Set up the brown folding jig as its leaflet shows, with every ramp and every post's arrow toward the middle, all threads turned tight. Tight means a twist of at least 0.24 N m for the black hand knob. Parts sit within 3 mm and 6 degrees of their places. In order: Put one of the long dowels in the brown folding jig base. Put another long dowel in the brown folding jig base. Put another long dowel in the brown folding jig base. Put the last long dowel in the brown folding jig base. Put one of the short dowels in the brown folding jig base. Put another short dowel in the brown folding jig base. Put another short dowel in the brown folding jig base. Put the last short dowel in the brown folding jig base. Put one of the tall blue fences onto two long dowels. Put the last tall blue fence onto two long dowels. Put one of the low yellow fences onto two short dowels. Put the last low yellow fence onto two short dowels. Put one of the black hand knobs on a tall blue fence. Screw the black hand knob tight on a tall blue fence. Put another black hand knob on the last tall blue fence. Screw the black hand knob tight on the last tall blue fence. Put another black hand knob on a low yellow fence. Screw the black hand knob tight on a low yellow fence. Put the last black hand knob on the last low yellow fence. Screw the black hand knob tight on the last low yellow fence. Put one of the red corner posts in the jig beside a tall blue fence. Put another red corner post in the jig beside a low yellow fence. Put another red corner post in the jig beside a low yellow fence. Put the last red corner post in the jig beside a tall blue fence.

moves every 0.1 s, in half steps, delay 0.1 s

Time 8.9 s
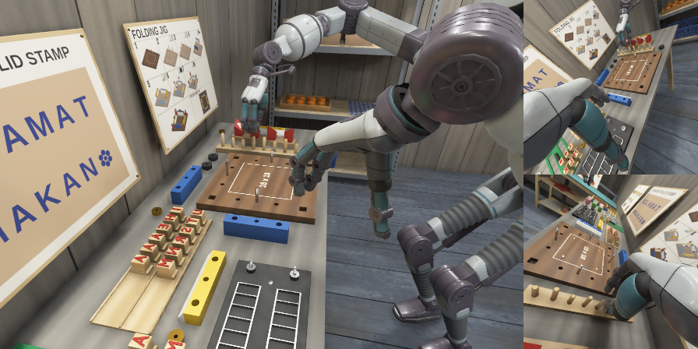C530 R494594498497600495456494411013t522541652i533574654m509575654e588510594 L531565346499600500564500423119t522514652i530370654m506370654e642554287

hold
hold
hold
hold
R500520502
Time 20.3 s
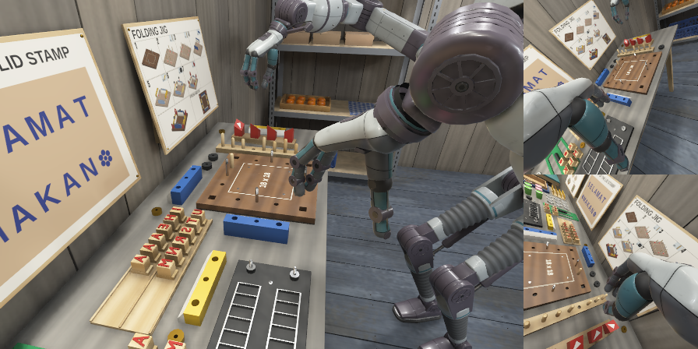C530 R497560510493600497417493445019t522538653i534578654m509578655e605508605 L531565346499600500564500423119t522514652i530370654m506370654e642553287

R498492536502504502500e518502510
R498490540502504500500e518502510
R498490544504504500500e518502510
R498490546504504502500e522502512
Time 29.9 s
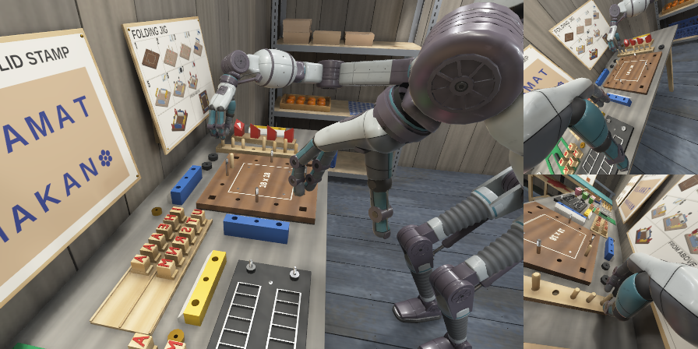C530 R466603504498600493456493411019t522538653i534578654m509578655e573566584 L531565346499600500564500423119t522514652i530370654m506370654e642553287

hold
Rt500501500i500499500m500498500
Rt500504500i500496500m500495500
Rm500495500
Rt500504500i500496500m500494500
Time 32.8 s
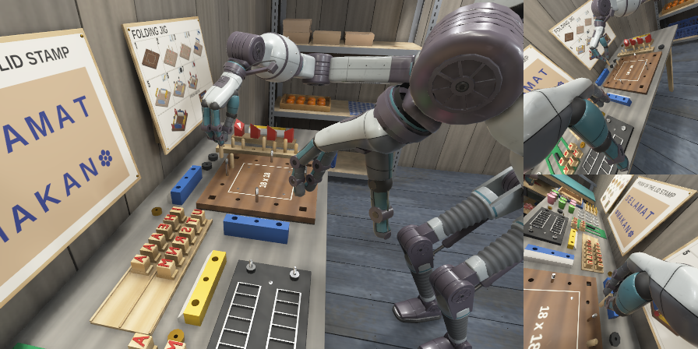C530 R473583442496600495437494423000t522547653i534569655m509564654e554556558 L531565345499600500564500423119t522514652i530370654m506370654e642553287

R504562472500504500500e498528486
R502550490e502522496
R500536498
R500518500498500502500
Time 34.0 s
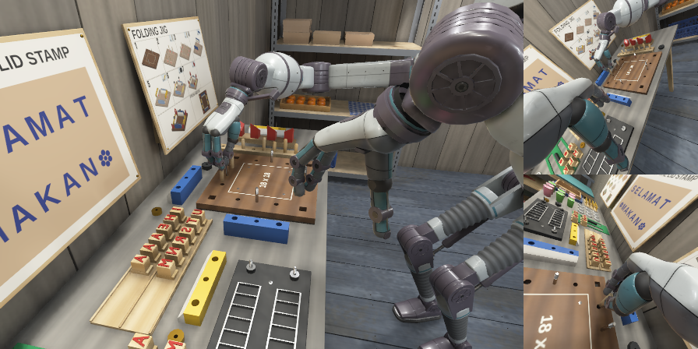C530 R473597436495600494435493425000t521547653i534569655m509564654e553563554 L531565346499600500564500423119t522514652i530370654m506370654e643553287

R500510502
R500510500
R500508500
R500510500
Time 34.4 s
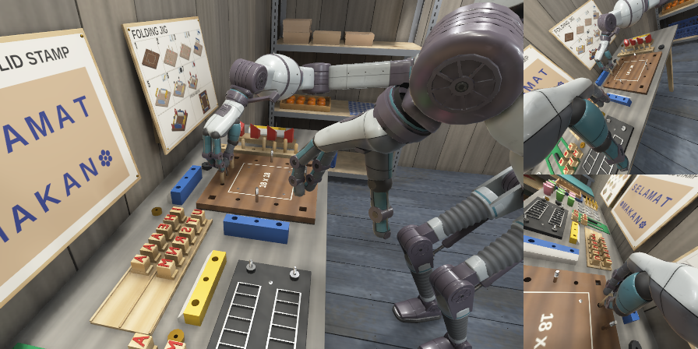C530 R473598437496600494435493425000t521547653i534569655m509564654e553564554 L531565346499600500564500423119t522514652i530370654m506370654e643553287

R500510500
R500510500
R500508500
R500508500
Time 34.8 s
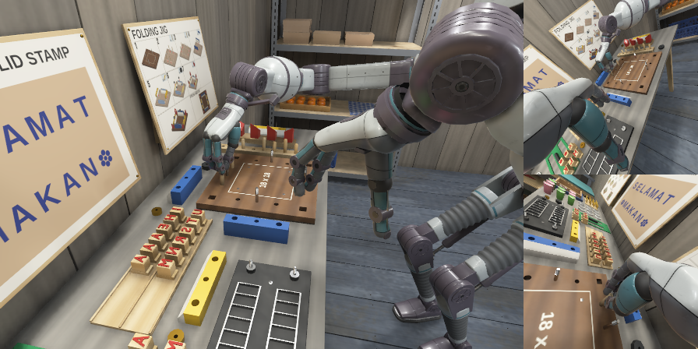C530 R473601437496600494435493425000t521547653i534569655m509564654e554565554 L531565346499600500564500423119t522514652i530370654m506370654e643553287

R500510500
R500510500
R500508500
hold
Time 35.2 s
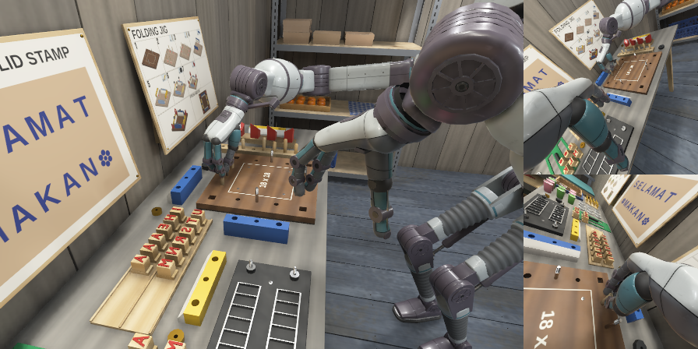C530 R473603437496600494435493425000t521547653i534569655m509564654e554566554 L531565346499600500564500423119t522514652i530370654m506370654e643553287

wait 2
Rt501503499i500498499
Rt500501500i500499500
Rt500499500i500501500m500501500
Rt500499500
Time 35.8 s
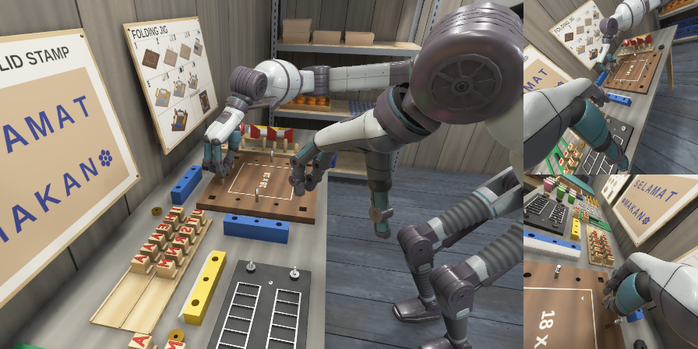C530 R473603437495600494435493425000t521546653i534570655m509564654e554567554 L531565346499600500564500423119t522514652i530370654m506370654e643553287

Rt500499500i499501500m500502500
Rt500498500i499501500m500502500
Rt500495500i499505500m500507501
Rt500492500i500509499m500515500
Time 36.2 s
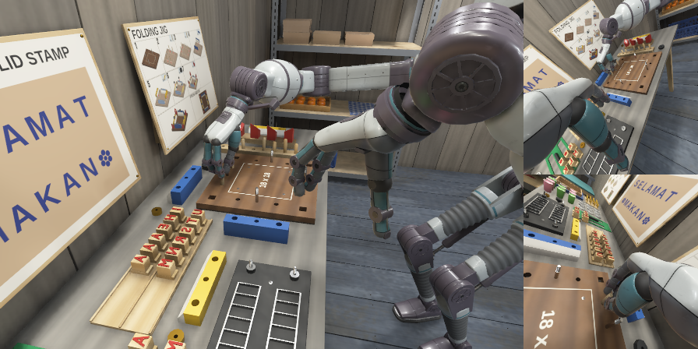C530 R473603437496600494435493425005t521544653i533572655m509566654e554567554 L531565346499600500564500423119t522514652i530370654m506370654e643553287

Ri500506499m500512500
Rt500497500i501502500m500506500
hold
Ri500499500m500499500
R500486500
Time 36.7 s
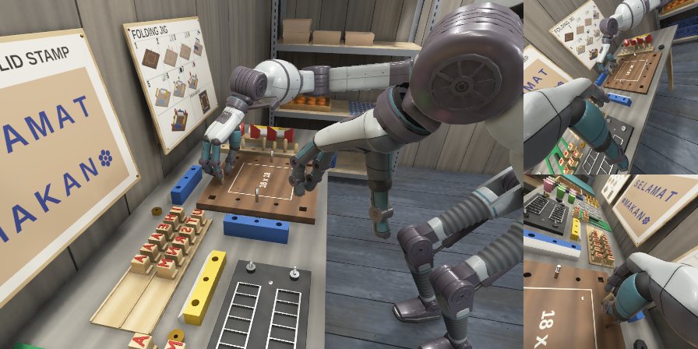C530 R473603437496600494435493425021t521538653i534578655m509579654e554567554 L531565346499600500564500423119t522514652i530370654m506370654e643553287

R500462500
R508446518500498500500
R524444548500492500500e516470544
R538456576500484500500
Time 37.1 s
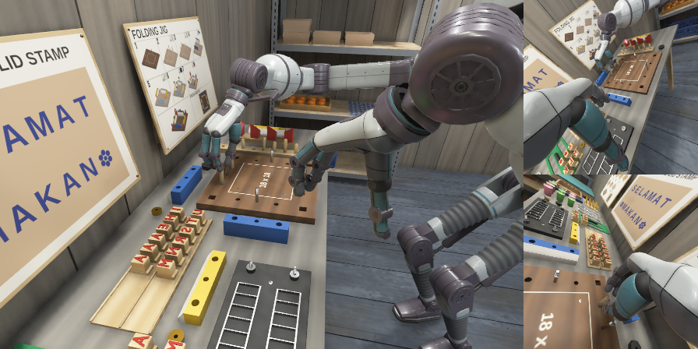C530 R474596438495600494435493424020t521538653i533578655m509578654e554564555 L531565345499600500564500423119t522514652i530370654m506370654e643553287

R546476592500478500500
R548494598500474498500
R547500600502472498500
R546502600502470498500e554498574
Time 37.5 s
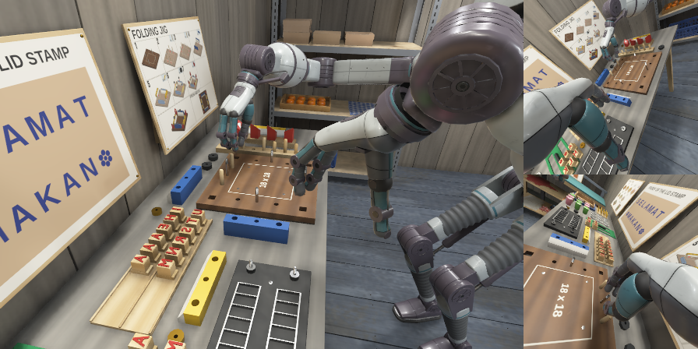C530 R483590456496600494447492415020t521538653i533578655m509578654e563562572 L532565346499600500564500423119t522514652i530370654m506370654e643553287

R547502600500470498500e556496570
R547502600500472496500e556498564
R547504598500474496500e556500558
R544510590502478498500e554500552
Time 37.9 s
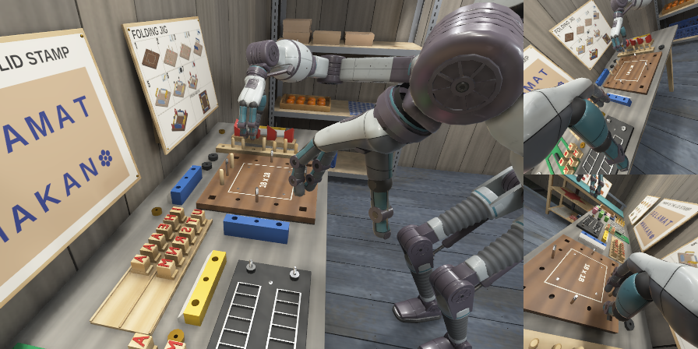C530 R494590478497600493466493406020t521538653i533578655m509578654e576562588 L531565346499600500564501423119t522514652i530370654m506370654e643553287

R536514576502482498500e548496544
R526520556500488496500
R516524532500494498500
R506522514
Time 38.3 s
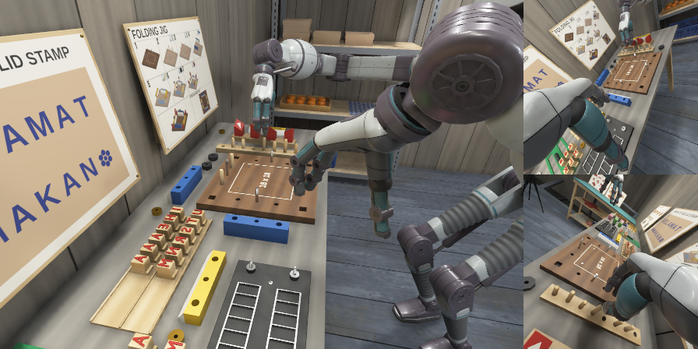C530 R502592494498600493479493402020t521538653i533578655m509578654e587561598 L532565346499600500564500423119t522514652i530370654m506370654e643553287

R502510504
hold
hold
hold
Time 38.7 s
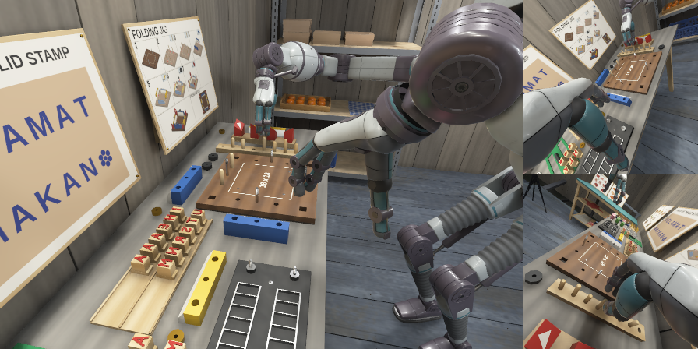C530 R503595496498600493480493402020t521538653i533578655m509578654e588562599 L531565346499600500564500423119t522514652i530370654m506370654e643553287

hold
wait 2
R498518502500498498500
R498536502
R498538502
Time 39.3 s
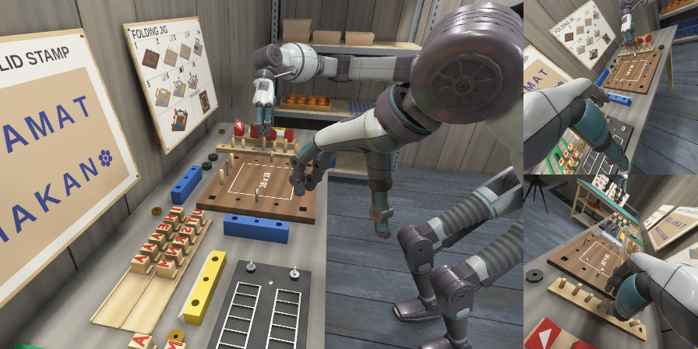C530 R503598496500600493481493402020t521538653i533578655m509578654e588562599 L532565346499600500564500423119t522514652i530370654m506370654e643553287

R498526502
R500514502
hold
hold
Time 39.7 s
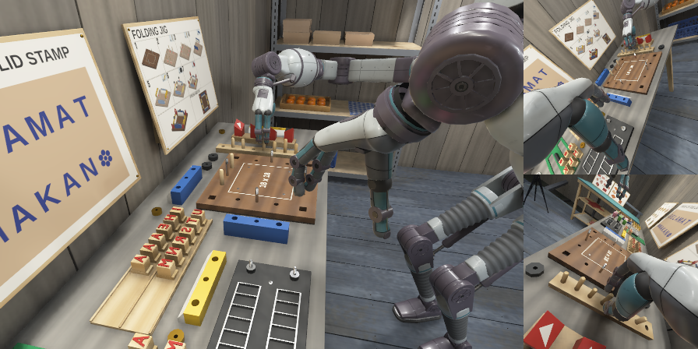C530 R503603497500600493481493402020t521538653i533578655m509578654e589565599 L531565346499600500564500423119t522514652i530370654m506370654e643553287

hold
Rt500503500i500497500m500497500
Rt500504500i500495500m500496500
Rt500504500i500495500m500496500
Rt500504500i500495500m500496500
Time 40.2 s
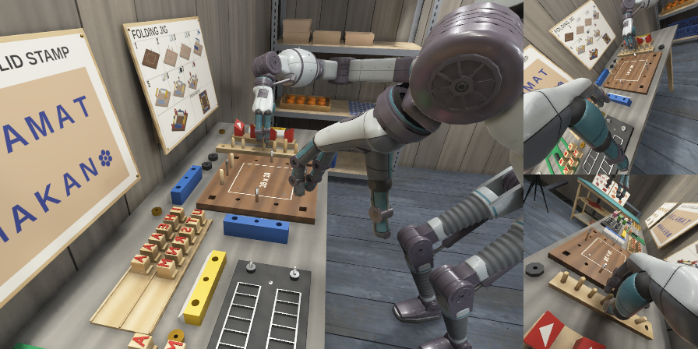C530 R503603497500600493481493402014t521541653i533574655m509575654e589565599 L531565346499600500564500423119t522514652i530370654m506370654e643553287

Rt500504500i500495500m500496500
Rt500504500i500495500m500496500
Rt500504500i500494500m500496500
Rt500502500m500495500
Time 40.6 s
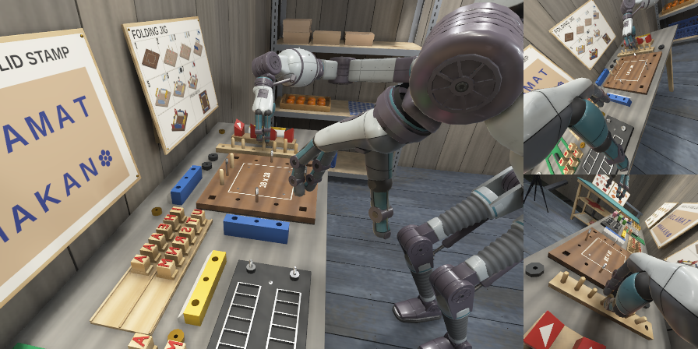C530 R503603497500600493481493402004t522545653i534568655m509570654e589565599 L531565346499600500564500423119t522514652i530370654m506370654e643553287

Ri500499499m500500499
Rt500506498i499499499m499499499
R500492500i499499499
R500472498t501506498i499497499m500497499
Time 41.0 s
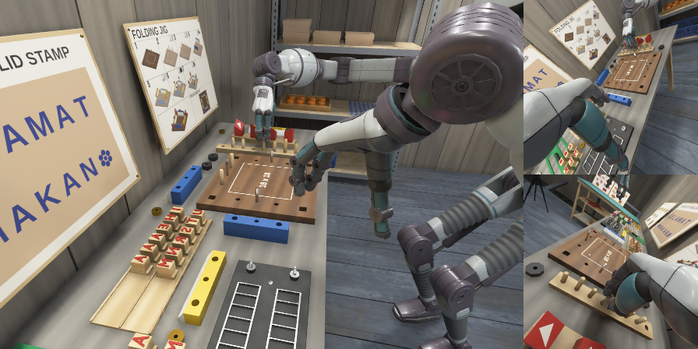C530 R503602497500600493481493402002t521546653i534567655m509569654e589565599 L531565346499600500564500423119t522514652i530370654m506370654e643553287

R508456490500494500500
R518448476500488500500e484486490
R530454454500478500500e472486480
R544468432500468500500
